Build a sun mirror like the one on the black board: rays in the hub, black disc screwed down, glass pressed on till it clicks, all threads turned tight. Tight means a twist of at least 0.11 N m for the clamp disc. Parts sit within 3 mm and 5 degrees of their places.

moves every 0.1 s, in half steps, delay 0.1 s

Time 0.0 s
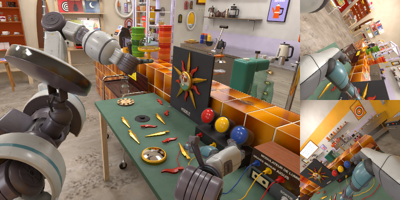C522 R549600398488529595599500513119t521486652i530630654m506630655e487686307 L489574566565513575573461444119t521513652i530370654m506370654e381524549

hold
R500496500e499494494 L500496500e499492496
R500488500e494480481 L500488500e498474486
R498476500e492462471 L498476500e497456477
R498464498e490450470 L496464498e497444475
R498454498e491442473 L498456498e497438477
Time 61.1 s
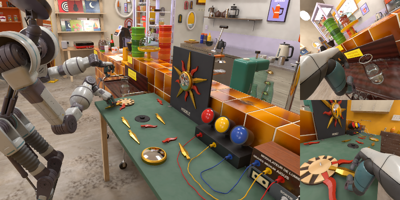C522 R431675644539590520567487427009t525536633i526576636m509555582e375663545 L414642747520593531458537417018t524469633i525415635m509446593e280630693

R502510500e511498495
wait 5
Rt500502499i500498499
Rt500501500i500500501
Rt500499500i500501500
hold
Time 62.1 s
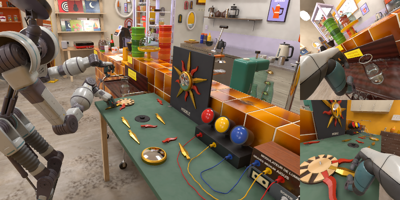C522 R432676644540590520567486427010t525536633i526577637m509555582e377663544 L414641746520593531458537417018t524469633i525415635m509446593e280630693

Rt500498500i500502500
Rt500498500i500502500
Rt500495500i499506499m500500502
Rt500494500i499508499m500499506
Rt499496500m500500507
Rt499499500m500500507
Rt499501500m500500506
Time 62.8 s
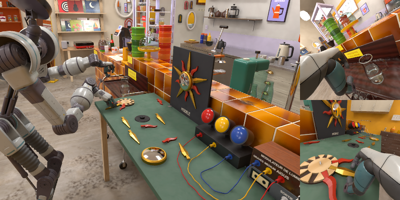C522 R432676644540590520567486427020t525530633i525586636m509554588e377663544 L414641746520593531458537417018t524469633i525415635m509446593e280630693

hold
R500492500
R500480500e485502508
R508462503500498500500e488498513
R517448506500494500500
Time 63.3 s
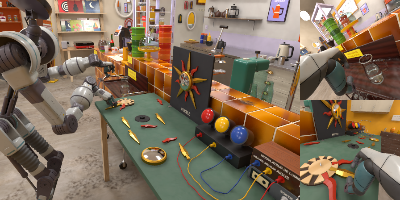C522 R432674644539590520568487428019t524531633i525586636m509554593e376663545 L415641746520593531458537417018t524469633i525415635m509446593e280630693

R547446510500484500500e555480497
R579466516502472500500e608466471
R602480521502466502500e647448452
R610484524502462502500e656430445
R610484524504462502500e650416442
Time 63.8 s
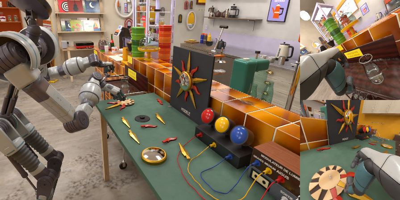C522 R449664649534590528581487443019t524531633i525586636m509554593e394656541 L414642746520593531458537417018t524469633i525415635m509446593e280630693

R608486523504462502500e640404441
R608490523503460504500e632394444
R610492524503460504500e607402449
R612498522503462504500e571428461
R612502522501462504500e548448472
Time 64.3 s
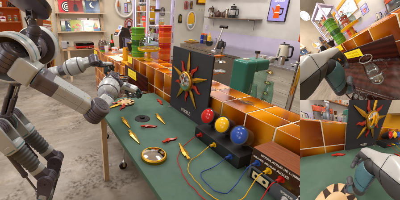C522 R477662656521590538596489474019t524531633i525586636m509554593e429631528 L414641746520593531458537417018t524469633i525415635m509446593e280630693

R610504524502460502500e539454481
R610508524504460502500e533454490
R610510526504462502500e528452503
R610514524504462502500e526450519
R602514525504464502500e527440530
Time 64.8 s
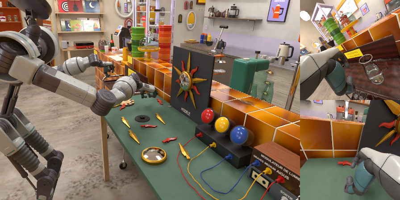C522 R504664663504590543599492508019t524531633i525586636m509554593e439618526 L414641746520593531458537417018t524469633i525415635m509446593e280629693

R590512519504470502500e532426536
R571506515502478500500e528426538
R553504509502484500500e514448534
R533502506502490500500e503474527
R520502502502494500500
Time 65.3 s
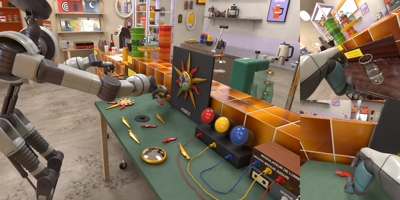C522 R523667668492590543595494530019t524531633i525586636m509554593e445601536 L414641747520593531458537417018t524469633i525415635m509446593e280630693

R510502501
hold
R502500500
hold
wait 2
R501510510500498500500i500499500
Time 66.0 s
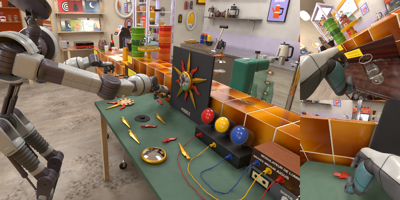C522 R525667668491590544595493532019t524531633i525586636m509554593e445600538 L414641746520593531458537417018t524469633i525415635m509446593e280630693

R502522520498494500500
R502538532498492500500
R503546537500490498500
R501546526
R501536510
